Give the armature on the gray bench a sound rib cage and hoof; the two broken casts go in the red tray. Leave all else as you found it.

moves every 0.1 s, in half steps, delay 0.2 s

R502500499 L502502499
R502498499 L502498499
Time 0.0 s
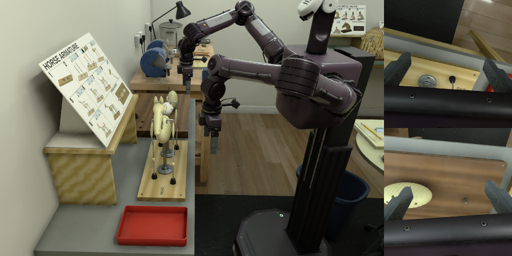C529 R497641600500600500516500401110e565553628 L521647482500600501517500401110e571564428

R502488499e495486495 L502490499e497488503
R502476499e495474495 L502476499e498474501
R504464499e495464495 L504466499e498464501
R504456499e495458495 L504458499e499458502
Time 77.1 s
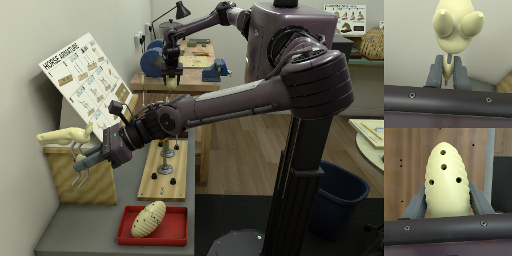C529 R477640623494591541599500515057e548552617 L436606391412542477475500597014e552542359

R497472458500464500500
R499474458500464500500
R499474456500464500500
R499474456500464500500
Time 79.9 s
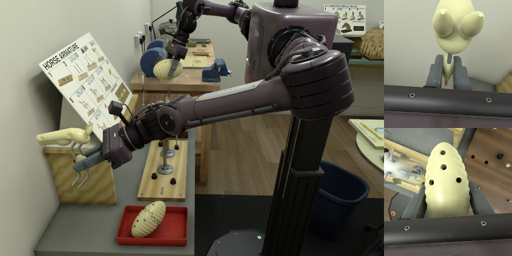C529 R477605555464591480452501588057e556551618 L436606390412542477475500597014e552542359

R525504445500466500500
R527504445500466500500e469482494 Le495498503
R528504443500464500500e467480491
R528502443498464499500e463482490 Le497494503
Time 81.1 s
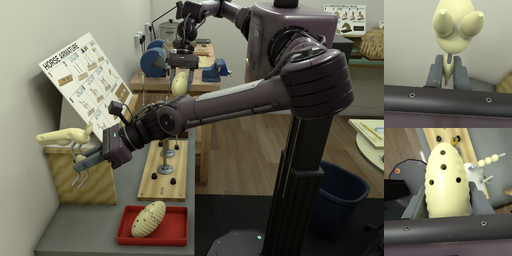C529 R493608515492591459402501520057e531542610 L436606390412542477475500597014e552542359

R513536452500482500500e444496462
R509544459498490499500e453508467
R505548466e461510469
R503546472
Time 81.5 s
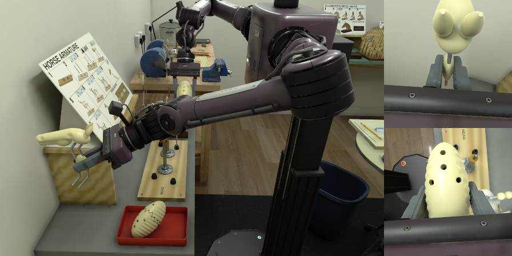C529 R497613505499591458400500503057e521540604 L436606390412542477475500597014e552542359

R504540476
R503532482
R503518490
hold
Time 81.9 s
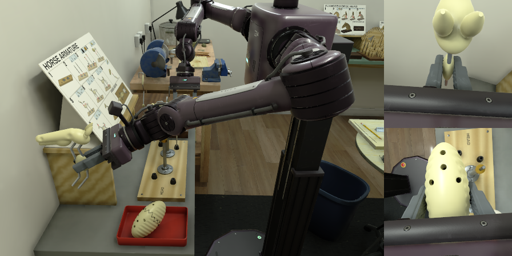C529 R497625497500591458400501501057e512544596 L436606390412542477475500597014e552542359

hold
hold
R501500502
R499500502
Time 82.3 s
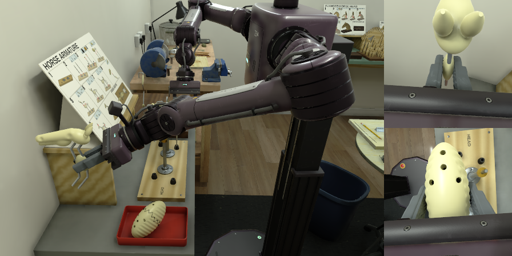C529 R497626496500591458400501501057e511544596 L436606390412542477475500597014e552542359

R485502494
R469504483499500502500
R455504473
R445504466
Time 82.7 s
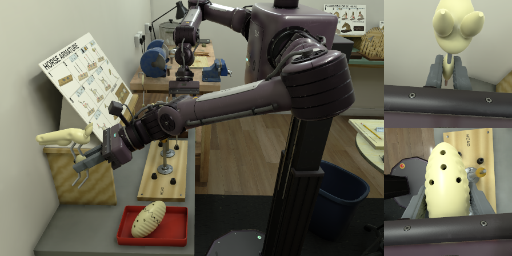C529 R496626495500591458400501501057e511544595 L436606390412542477475500597014e552542359

R443506466
R446508469501500502500
R464514480
R484520491
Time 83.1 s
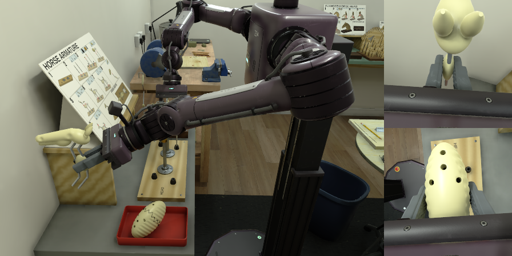C529 R482628487500591458400500501057e502545584 L436606390412542477475500597014e552542359

R496518501
R501510504
R503508503
R503508503
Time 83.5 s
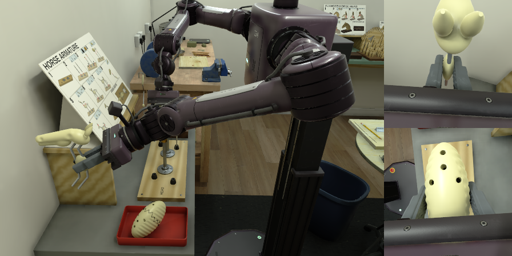C529 R478632485499591458400499501057e500547582 L436606390412542477475500597014e553542359

hold
hold
hold
hold
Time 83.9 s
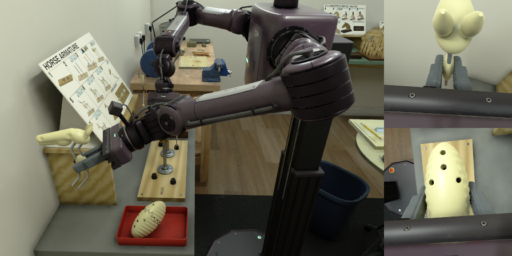C529 R478633485499591458400499501057e500547582 L436606390412542477475500597014e552542359

hold
R503500505
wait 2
R503510503e497498495
R503520503e496502493
R504524501e495506495
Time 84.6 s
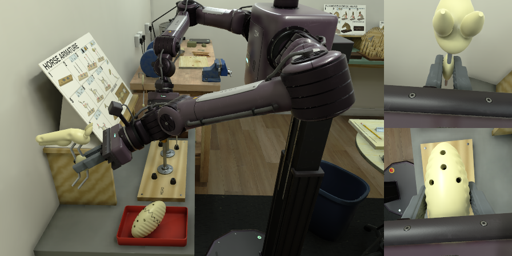C529 R478634485499591458400499501057e500547582 L436606390412542477475500597014e552542359

R504524499498500499523
R504514501
hold
hold
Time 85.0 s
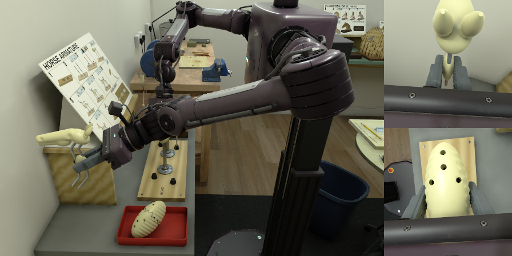C529 R478639485499591458400500501057e500549581 L436606390412542477475500597014e552542359

hold
hold
R501502502
hold
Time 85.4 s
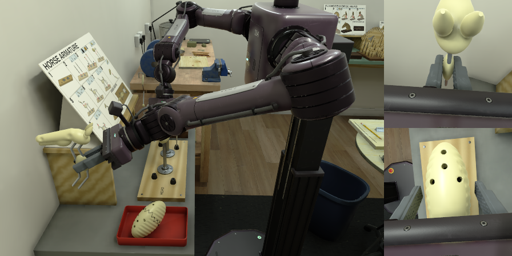C529 R478639485499591458400500501080e500549581 L436606390412542477475500597014e552542359

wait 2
R502484509
R502464517
R503444528502502501500
R501434534502508501497
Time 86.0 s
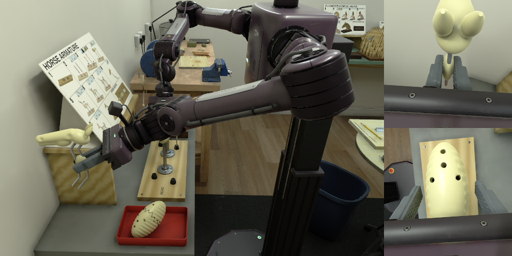C529 R478635486499591458400500501080e501548583 L436606390412542477475500597014e552542359

R500446529500518500500
R499468525501528498500
R497480520501534498500
R495486517500536500495
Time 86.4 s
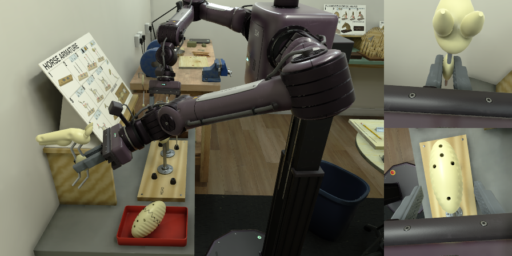C529 R478623492494591459401500515077e506543589 L436606390412542477475500597014e552542359

R497488520502536501500
R499488518502536499500
R497486518501536498500e504486501
R497486518500534500496
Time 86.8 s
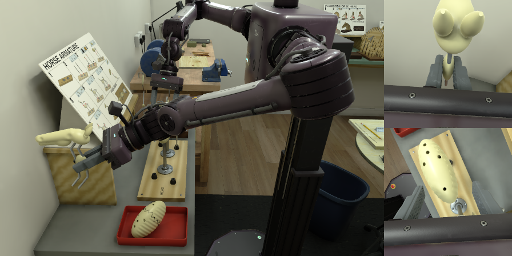C529 R477620496483591463409500542072e508542592 L436606390412542477475500597014e552542359

R499488520500534500500
R499488520501536498497
R497486518502536499500
R497486518502534501500
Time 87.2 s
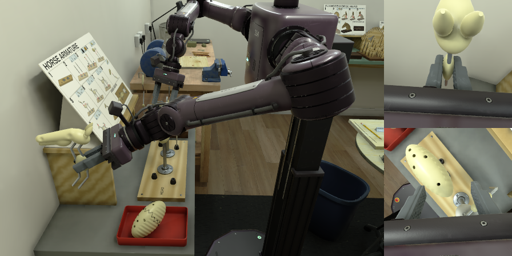C529 R476617500475592469424501565065e509540593 L436606390412542477475500597014e552542359

R499488518500534500500
R499488520500536500495
R499488520502536499500
R499488520502536499500e492478485
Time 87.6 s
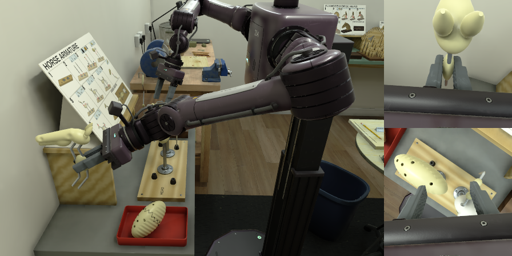C529 R475614503469592476441501581060e509538592 L436606390412542477475500597014e552542359

R499488518500536500500e496468484
R501488519500534500495e498462479
R501486521502534499500e498456477
R501488521502536499500e498456477
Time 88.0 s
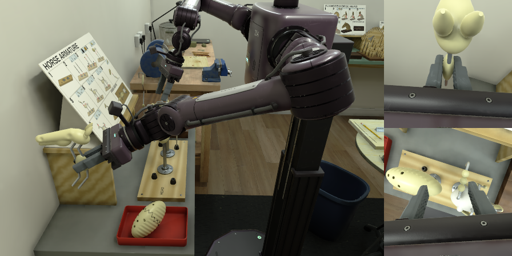C529 R474611508464592487469501595055e508532588 L436606390412542477475500597014e552542359

R497496520501534498500e499462475
R495506517501530498500e498468477
R491520512500520500500e493488479
R488532507500508500500
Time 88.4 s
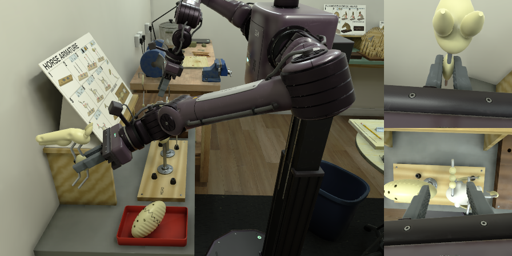C529 R473609511463593497491500600055e507525584 L436606390412542477475500597014e552542359

R493524504500502500500
R499508504
hold
hold
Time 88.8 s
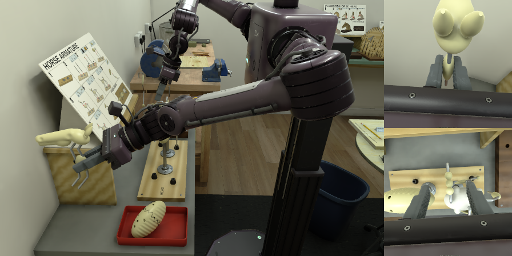C529 R471614512463593499498500600055e506524581 L436606390412542477475500597014e552542359

hold
hold
hold
R497516503501500498485
R491530502501498496473
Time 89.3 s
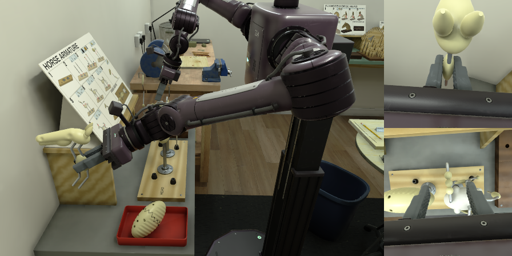C529 R471613512463593499498500600055e506524581 L436606390412542477475500597014e552542359

R487538503500498494500
R487540503500498494472
R491536504
R495528503
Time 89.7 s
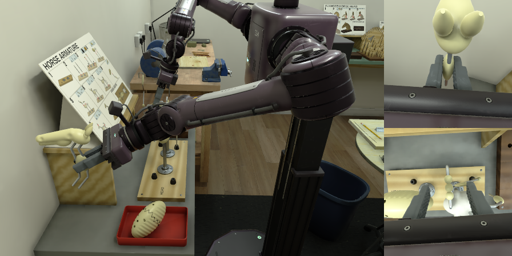C529 R469619512466594499497500600054e504527580 L436606390412542477475500597014e552542359

R498514501
hold
hold
R503502503500500500473
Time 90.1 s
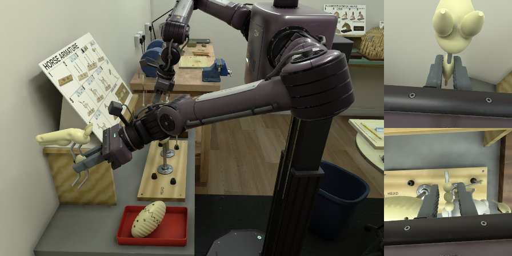C529 R467625512467594499497500600027e502531580 L436606390412542477475500597014e552542359

hold
hold
hold
hold
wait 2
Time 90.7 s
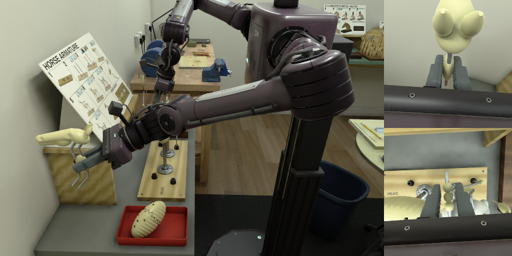C529 R467625513467594499497500600013e502531580 L436606390412542477475500597014e552542359

hold
R502488501
R502476501
R501472502
R501474502
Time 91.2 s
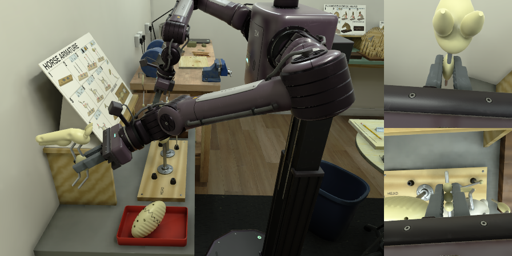C529 R467624512467594499496500600012e503530580 L436606390412542477475500597014e552542359

R502482499500492500500
R504494495499482502500
R505498491499472502500e509494513
R505498489498468499500e510496515
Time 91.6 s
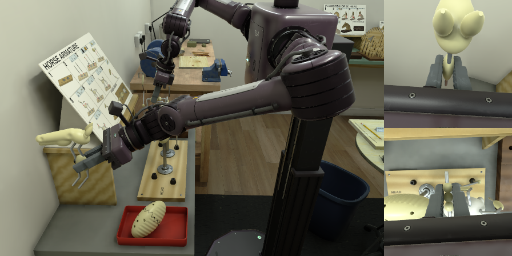C529 R467618512467594498492500600012e505528581 L436606390412542477475500597014e552542359

R508498488498466499500e510498515
R508498488498464501500
R507498489498462501500
R509500490498462501500
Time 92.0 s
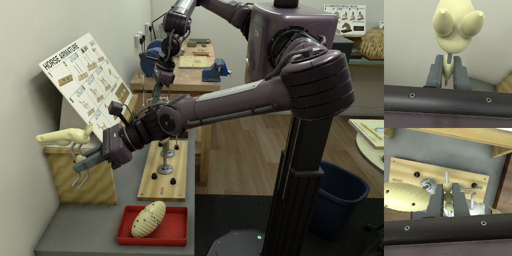C529 R467617509468594490471500596012e506527584 L436606390412542477475500597014e552542359

R511502491499464502500
R511500491499464502500
R511500489498464499500
R513502491498464499500
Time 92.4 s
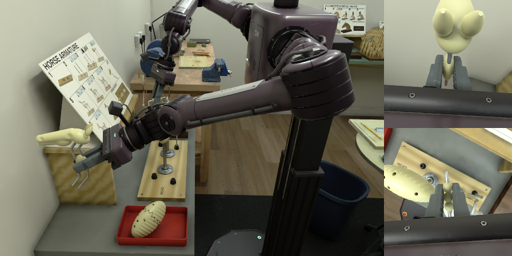C529 R469617506472594479442500581012e509529588 L436606390412542477475500597014e552542359

R512502493498464501500
R514500494498464501500
R516500494500464500500
R514500494500464500500e502492501
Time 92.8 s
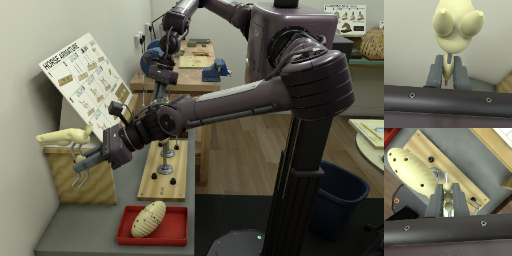C529 R471617504479593471421501562012e511530591 L436606390412542477475500597014e552542359

R514500494498464501500
R516502496498464501500
R517504498500464500500
R517504498500464500500
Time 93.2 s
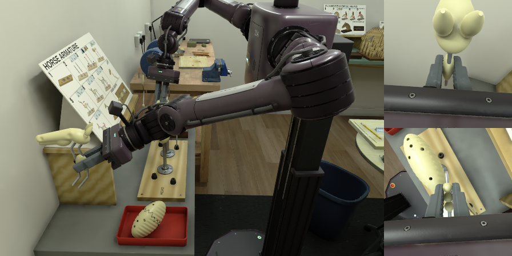C529 R474617502487593466407501538012e512530592 L436606390412542477475500597014e552542359

R515504498498466501500
R515504500498468501500
R514502502500474500500
R510502501500482500500
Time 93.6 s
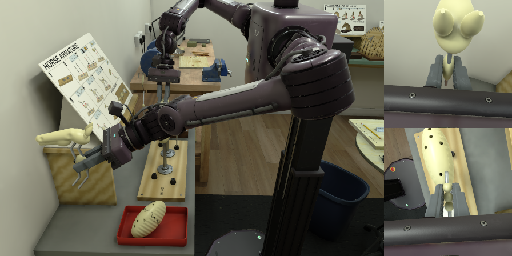C529 R477617501496593463401500511012e511530592 L436606390412542477475500597014e552542359

hold
R503502503500498500500
hold
hold
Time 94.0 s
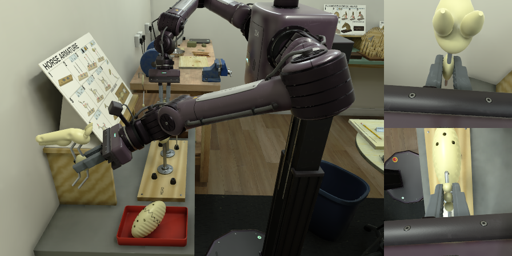C529 R478617501501593462400501500012e511530591 L436606390412542477475500597014e552542359

R502500501504502501500
R502502499508502502500
R502508501508500502500
R502516501504500501500
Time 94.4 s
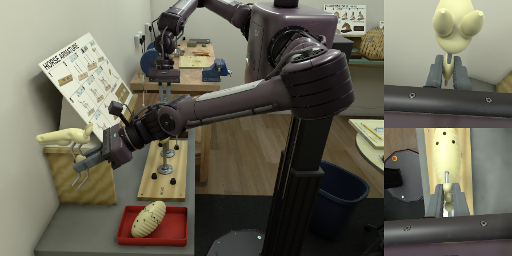C529 R478617501500593464400500500012e511529591 L436606390412542477475500597014e552542359

R503516503
R503512505
R503508505498500499500
R503506503496500499500
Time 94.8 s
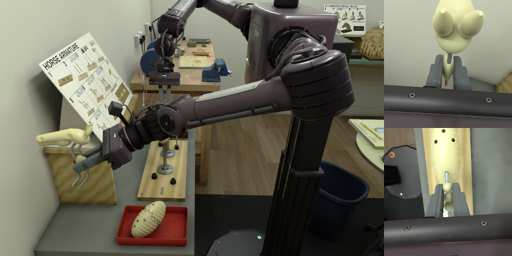C529 R478620501499594467400500501012e509529588 L436606390412542477475500597014e552542359

R503504503496500501500
R501504502496500501500e502498501
R501506502
R501506502498500499500
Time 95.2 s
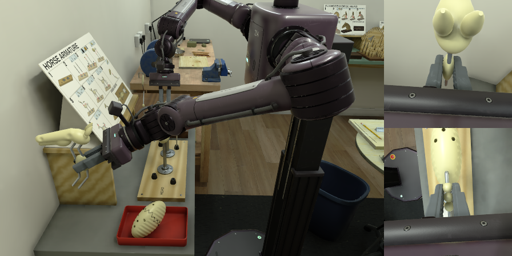C529 R478621501500593464400500501012e510530590 L436606390412542477475500597014e552542359

hold
hold
R504500501
hold
hold
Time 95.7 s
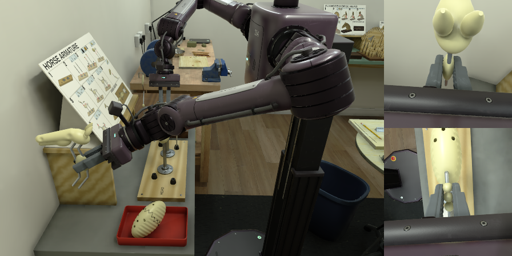C529 R478622501500593463400500501012e510530590 L436606390412542477475500597014e552542359

hold
R501506502498500501500
R501512502
R503514503
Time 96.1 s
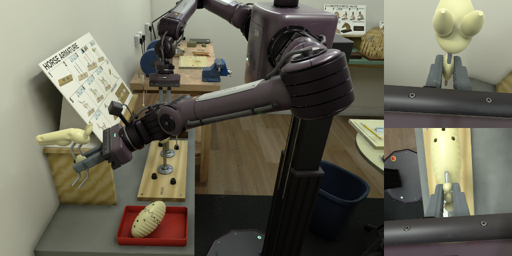C529 R478622501500593463400500501012e510531590 L436606390412542477475500597014e552542359

R503514503500500500520
hold
hold
hold
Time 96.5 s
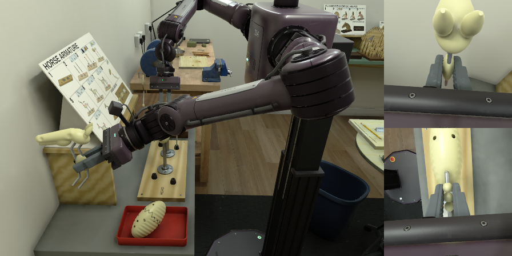C529 R478624501499593462400500501012e509532590 L436606390412542477475500597014e552542359

hold
hold
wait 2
R502484509
R502466517500502500500
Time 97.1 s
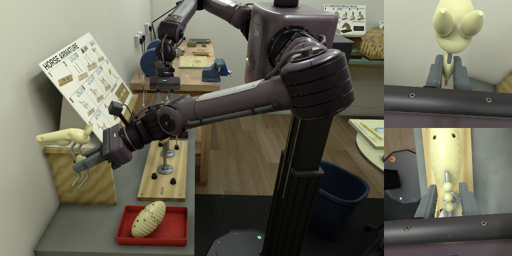C529 R478624501499593462400500501032e509532590 L436606390412542477475500597014e552542359

R496452536501508498500
R491450556501516498500
R487466571502526499500
R482484580502532499500
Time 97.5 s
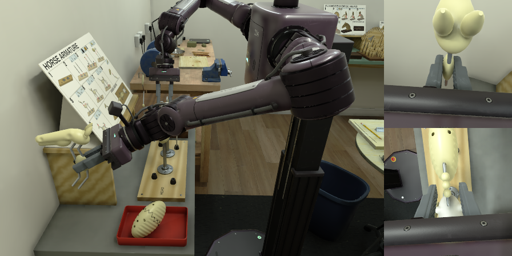C529 R477616507498593463400500505032e514530594 L436606390412542477475500597014e552542359

R479492585502534499500
R477494585502534499500e545510533
R477494583503536497500e539510525
R477494583503536497500e535514522
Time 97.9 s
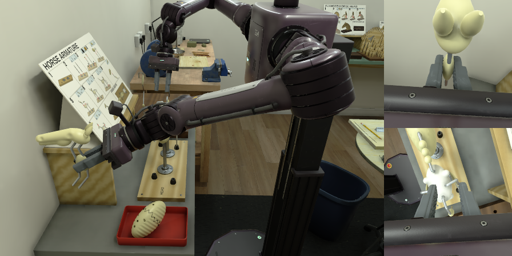C529 R472611527490593466405501532032e528533606 L436606390412542477475500597014e552542359

R477494583502536499500e534514520
R477494583502536499503
R475496584502536499500
R473498584503534497504
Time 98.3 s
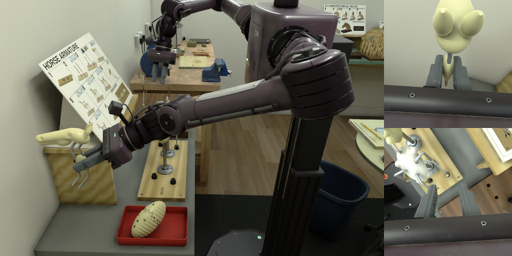C529 R467610545483594471418503557032e537537612 L436606390412542477475500597014e552542359

R473498584503534497500
R471500583501536498504
R471500583501536498500
R473500584503536497500
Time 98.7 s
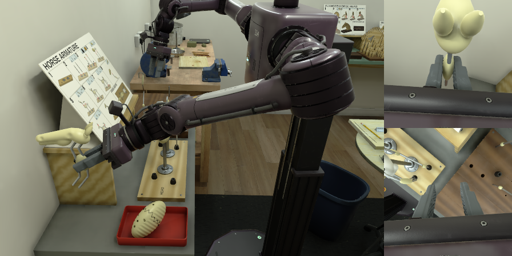C529 R460609564478595477437504577039e542540614 L436606390412542477475500597014e552542359

R471502583503536497500e493492496
R471502583501534498505e495488496
R469500583501534498500
R471500583501536498500
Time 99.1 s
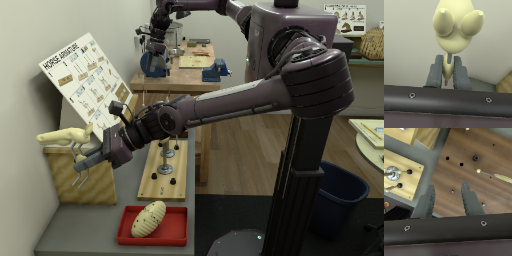C529 R453609583475595484460505591044e542540614 L436606390412542477475500597014e552542359

R471502583501536498500
R472502581503534497504
R471510575502532499500
R472520565501530498500
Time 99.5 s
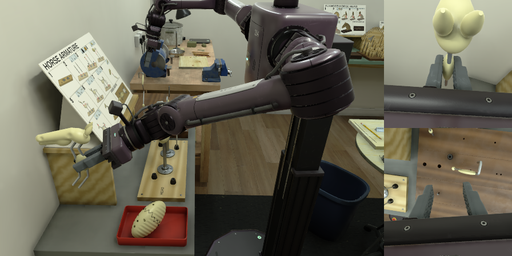C529 R446609602474596491486505599048e538539613 L436606390412542477475500597014e552542359

R479530540501518498500
R486532515502508501500
R495522503
hold
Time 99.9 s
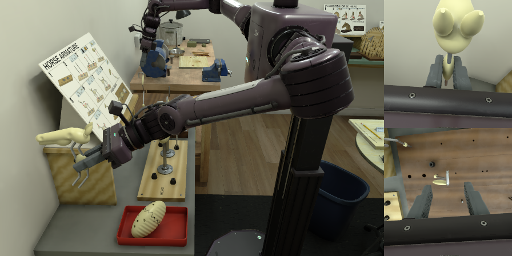C529 R441614611474597495501505600048e534538611 L436606391412542477475500597014e552542359

hold
hold
hold
hold
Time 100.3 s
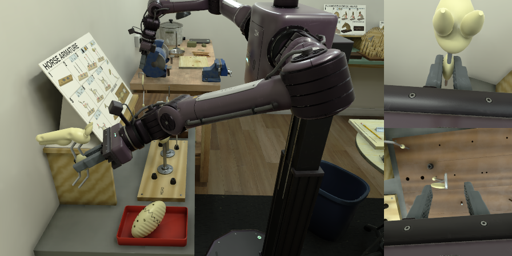C529 R441616611474596496501505600048e533539610 L436606390412542477475500597014e552542359

R503502497
R504500495
R503500497
hold
hold
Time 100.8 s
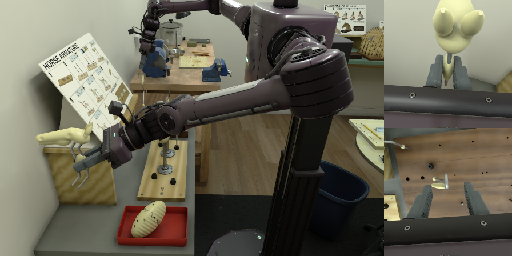C529 R441616611474596496501505600048e533539610 L436606390412542477475500597014e552542359

R497520495500500500477e481510493
R491540494502502499474e475522491
R491544495e474514489
R492536498e480508490
